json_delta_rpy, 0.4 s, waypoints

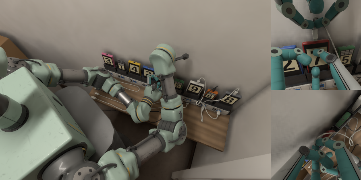R 584 -8 1042, 46 22 -86, -75 -43 -50, 14, tips 0 28 99, 7 4 143, -8 4 142. L 561 -13 971, 95 31 1, 28 -87 42, 10, tips 0 0 147, 16 -10 108, -17 -10 109. Base. Camera 169 -295 1705, 28 39 -88, 75 -66 -5

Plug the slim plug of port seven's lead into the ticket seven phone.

{"right": {"position": {"x": 3.7, "y": 0.6, "z": 0.2}, "grip": 0.00, "thumb": {"thumb_x": 0.0, "thumb_y": 0.1, "thumb_z": -0.1}, "index": {"index_x": -9.4, "index_y": -1.2, "index_z": -4.6}, "middle": {"middle_x": 11.0, "middle_y": -0.1, "middle_z": -5.5}}, "left": {"position": {"x": 3.4, "y": 1.8, "z": -0.7}, "rotation": {"roll": -0.1, "pitch": 0.1, "yaw": 0.0}, "grip": 0.10, "thumb": {"thumb_x": 0.0, "thumb_y": 6.5, "thumb_z": 2.5}, "index": {"index_x": 0.1, "index_y": -0.2, "index_z": 0.5}, "middle": {"middle_x": 0.1, "middle_y": 0.1, "middle_z": -0.2}}}
